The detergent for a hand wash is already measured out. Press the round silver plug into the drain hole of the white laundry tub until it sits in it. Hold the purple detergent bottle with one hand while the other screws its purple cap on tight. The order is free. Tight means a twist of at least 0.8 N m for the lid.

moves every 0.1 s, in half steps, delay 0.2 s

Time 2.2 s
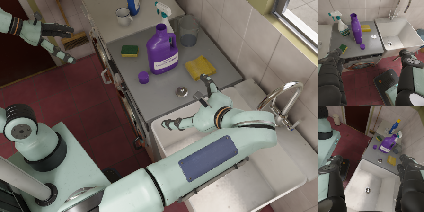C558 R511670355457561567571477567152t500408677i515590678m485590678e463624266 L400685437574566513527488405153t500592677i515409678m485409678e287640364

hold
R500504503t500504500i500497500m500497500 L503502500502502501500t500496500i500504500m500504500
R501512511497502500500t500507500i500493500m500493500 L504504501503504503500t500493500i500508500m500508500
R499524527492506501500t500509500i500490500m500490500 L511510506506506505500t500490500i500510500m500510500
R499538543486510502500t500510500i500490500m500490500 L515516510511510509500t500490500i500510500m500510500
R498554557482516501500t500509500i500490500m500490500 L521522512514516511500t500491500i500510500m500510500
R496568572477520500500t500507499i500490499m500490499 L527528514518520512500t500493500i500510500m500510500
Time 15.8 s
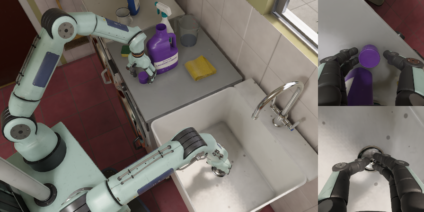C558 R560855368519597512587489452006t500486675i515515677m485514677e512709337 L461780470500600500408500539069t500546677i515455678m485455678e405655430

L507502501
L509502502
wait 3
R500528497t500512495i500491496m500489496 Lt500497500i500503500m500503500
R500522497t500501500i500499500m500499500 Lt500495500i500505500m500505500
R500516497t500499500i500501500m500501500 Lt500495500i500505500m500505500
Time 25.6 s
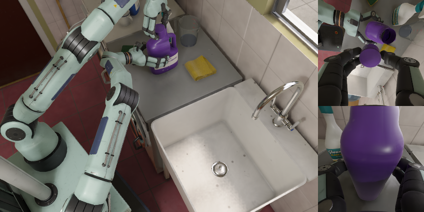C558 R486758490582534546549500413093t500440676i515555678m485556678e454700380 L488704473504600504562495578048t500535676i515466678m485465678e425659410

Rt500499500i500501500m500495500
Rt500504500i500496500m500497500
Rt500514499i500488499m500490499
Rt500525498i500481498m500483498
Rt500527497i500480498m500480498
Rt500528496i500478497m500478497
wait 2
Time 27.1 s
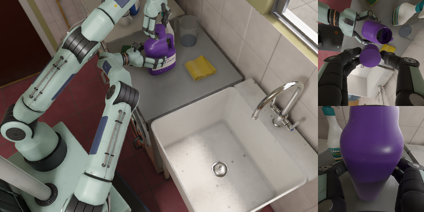C558 R482756486582534546549500413085t500444676i515552678m485551678e455695379 L488704473504600504562495578048t500535676i515466678m485465678e425659410

R475506477e498496499
R487508487
R495510493
R497504497 L500500500
hold
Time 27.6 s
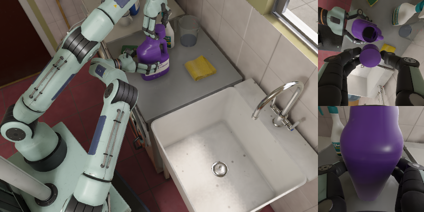C558 R474757479582534546549500413085t500444676i515552678m485551678e454692378 L488704473504600504562495578048t500535676i515466678m485465678e425659410

hold
hold
L496502502502500504500
L492506504505500509500
L485512509510498516500
L477514512512498520500
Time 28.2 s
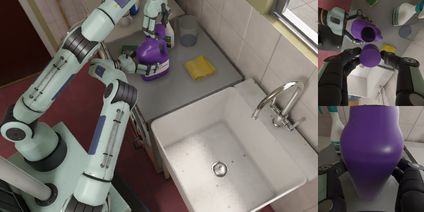C558 R474758479582534546549500413085t500444676i515552678m485551678e454692378 L488704474503600504562495578048t500535676i515466678m485465678e425659410

L473518517511500519500
L475516521507500513500
L479514519504500508500
L483512515
L488508511
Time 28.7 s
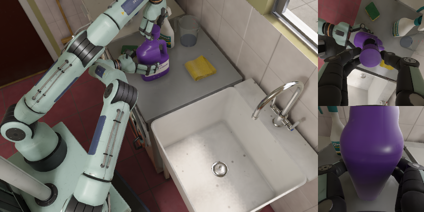C558 R474758479582534546549500413085t500444676i515552678m485551678e454692378 L481708479488598513562497578048t500535676i515466678m485465678e428663409

L490506510
L491506508497500495500
L494502508490500490500
L495502506487500487500
L496506505486500486500
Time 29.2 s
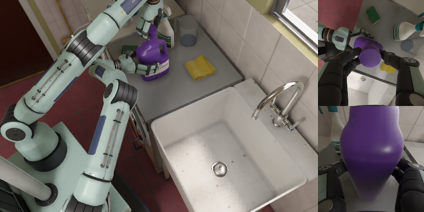C558 R474757479582534546549500413085t500444676i515552678m485551678e454692378 L478710481489599511562498578048t500535676i515466678m485465678e427661410

L499508502487500487500
L500508500490500490500
hold
hold
R500500500
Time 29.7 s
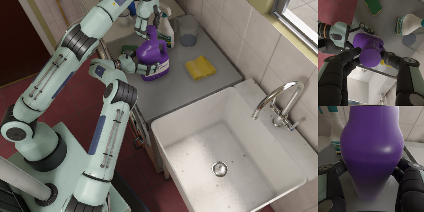C558 R474758479582534546549500413085t500444676i515552678m485551678e454692378 L478712482500600500562500579048t500535676i515466678m485465678e423659413

hold
hold
L500504500498500499500
L500508500
L500514500
L501518498
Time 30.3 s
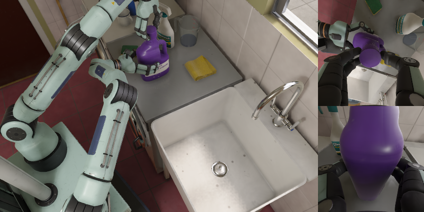C558 R474758479582534546549500413085t500444676i515552678m485551678e454692379 L478713482500600500562500579048t500535676i515466678m485465678e423659413

L501520498
L500520500
L500514500
L500508500500504500500
L503504500500520500500
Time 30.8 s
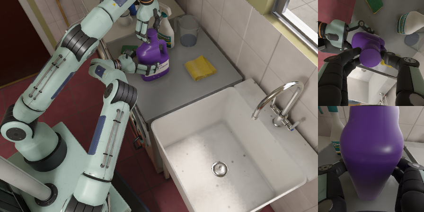C558 R474758479582534546549500413085t500444676i515552678m485551678e454692378 L478718482500600500562500579047t500535676i515466678m485465678e424659412

L503504500500538500500
L503504500501562498500
L503504500501582498500
L501506498502592501500
L501504498500594500500
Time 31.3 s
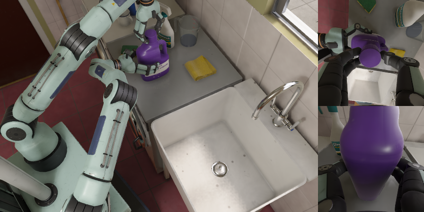C558 R474758479582534546549500413085t500444676i515552678m485551678e454692379 L478718482500600500581500559047t500535676i515466678m485465678e423658413

L503504497500592500500
L501506498501592498500
L501504498500592500500
L501504498500592500500
L500504500498592499500
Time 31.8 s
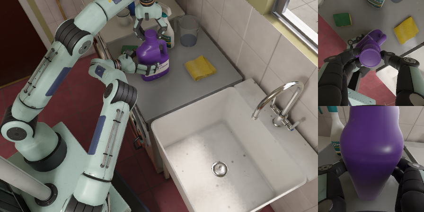C558 R474758479582534546548500413085t500444676i515552678m485551678e454692379 L478718481500600500597500477047t500535676i515466678m485465678e419655415

L498504499498594499500
L498504499500594500500
L498504499500592500500
L500504500500592500500
L499504502500592500500
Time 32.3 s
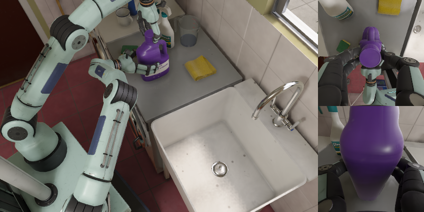C558 R474758479582534546548500413085t500444676i515552678m485551678e454692379 L478718481500600501538501408047t500535676i515466678m485465678e414653419

L497504500500592500500
L499504502500592500500
L499504502500592500500
L499504502499590502500
L499504502499588502500
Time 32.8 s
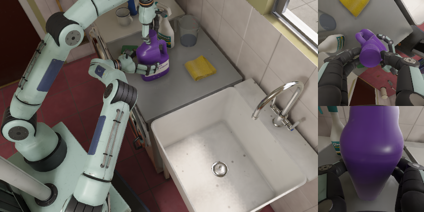C558 R474758479582534546549500413085t500444676i515552678m485551678e454692379 L477718481500600501456501410047t500535676i515466678m485465678e410652422

L500504503500588500500
L499504502500588500500
L499504502500588500500
L500504503500588500500
L500504503500588500500
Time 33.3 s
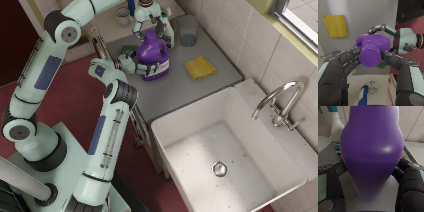C558 R474758479582534546549500413085t500444676i515552678m485551678e454692379 L477719481500600500404500471047t500535676i515466678m485465678e408652425

L500504503500578500500
L500504503500560500500
L502504501500538500500
hold
hold
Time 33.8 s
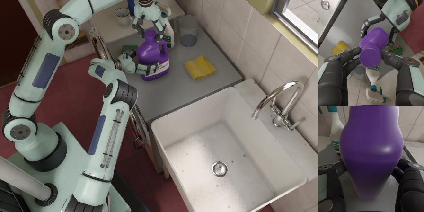C558 R474758479583534545548500412085t500444676i515552678m485551678e454692379 L477719481501600500407501537047t500535676i515466678m485465678e406653427

L500504503502506501500
L500504503502520501500
L500504503499536502500
L500504503499542502500
L500504503500540500500
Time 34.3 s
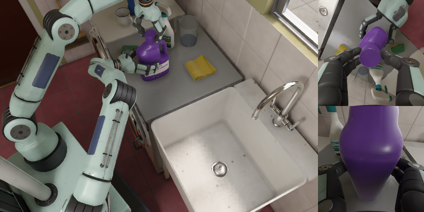C558 R474757479583534544547500412085t500444676i515552678m485551678e453693379 L477719481500600500411500546048t500535676i515466678m485465678e407654427

L502504501500530500500
hold
hold
hold
R499502502t500514499i500489500m500490500 L500504500502506501500t500488497i500510498m500510498
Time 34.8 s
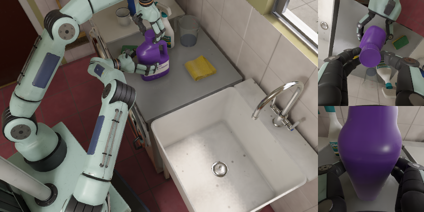C558 R474757479584534543545500411085t500443676i515552677m485550677e452693379 L477719482500600500422501562048t500535676i515465678m485465678e407654428

Rt500499500i500499500m500499500 L500504500502502501500t500499500i500501500m500501500
Ri500501500m500501500 L502502501500498500500t500501500i500499500m500499500
R502502501 L500500503500494500500
Rt500501500m500501500 L499498502i500499500m500499500
R501500498t500499500i500501500 L500494500t500500499i500499500m500499500
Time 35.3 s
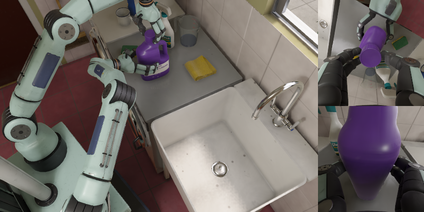C558 R473758479583534544547500412089t500441676i515553677m485552677e453693379 L477719482500600500419500559051t500538676i515464678m485464678e407654428

R494496495t500496500i500505500m500505500 L500486500t500504500i500495500m500495500
R483492489t500492500i500511500m500511500 L498474499t500509500i500490500m500490500
R465486480t500489500i500511501m500513501 L495454493504500495500t500512500i500489500m500489500
R452480474t500489500i500511500m500512500 L488440490506500492500t500512500i500489500m500489500
R446478472t500490500i500510500m500511500 L481450485512500489500t500511500i500489500m500490500
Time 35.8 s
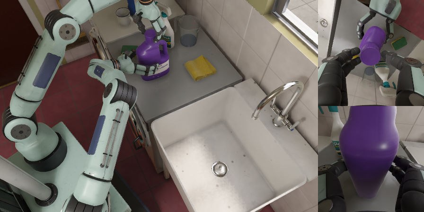C558 R472757478582534546549500413099t500437677i515559677m485557678e453691378 L477716482500600500419500559061t500542676i515459678m485459678e407654427

R450480473t500492500i500510500m500511500 L479468481514500486500t500510500i500489500m500489500
R454484474t500493500i500508500m500509500e481480498 L479478478514500483500t500509500i500491500m500491500
R454482474t500497500i500505500e481480498 L476480478514500483500i500494500m500494500
R452482474e474478497 L473482476518500481500
R452482474e471478497 L473482473519500479500
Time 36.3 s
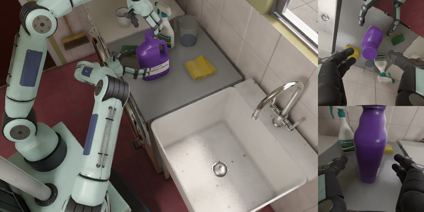C558 R457752470582534546549500413133t500421677i515576678m485576678e447682377 L472704477513598512419504559097t500560676i515441678m485441678e387635419

R456482475 L470482473519500479500
R461484479 L472484475519500479500
R474490484 L475488477517500483500
R482494491 L481490482511500486500
L489494488508500491500
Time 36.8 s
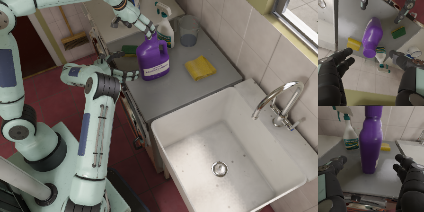C558 R446747463582534546549500413134t500421677i515577678m485577678e440677376 L465700471531591529420509560100t500562676i515440678m485440678e364624409

R498500499 L493498492505500494500
hold
L498498499
hold
hold
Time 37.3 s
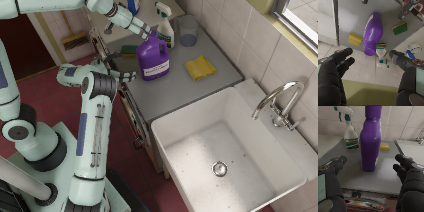C558 R444747463582534546549500413134t500421677i515577678m485577678e439676376 L463698469537586534421511560100t500562676i515440678m485440678e358623407

hold
hold
hold
hold
hold
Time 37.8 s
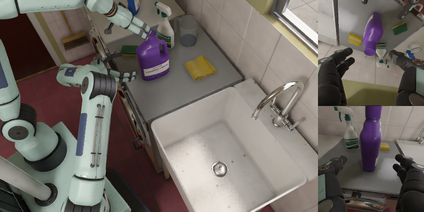C558 R444747463582534546549500413134t500421677i515577678m485577678e439676376 L463698469537587534421511560100t500562676i515440678m485440678e358623407

hold
hold
hold
hold
hold
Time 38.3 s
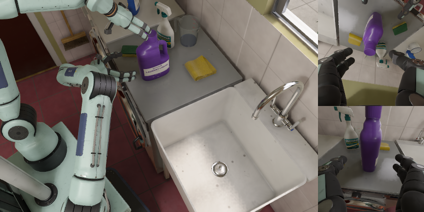C558 R444747463582534546549500413134t500421677i515577678m485577678e439676376 L463698469537587534421511560100t500562676i515440678m485440678e358623407

done
